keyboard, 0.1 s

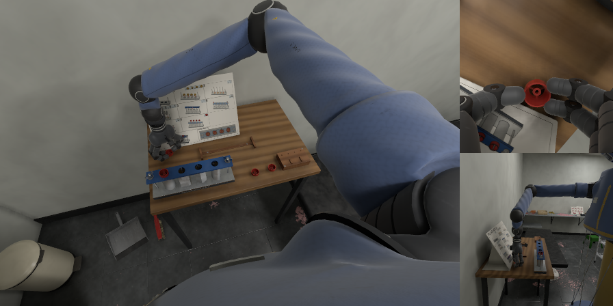R -286 766 561, 0 100 1, -77 0 -64, 25, tips 0 -26 158, 15 22 160, -15 21 160. Head -22 53. Camera 783, 0 81 59, 100 0 0

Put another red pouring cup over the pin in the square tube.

> d1 r14 s2 q1 x15 middle 0 -1 0
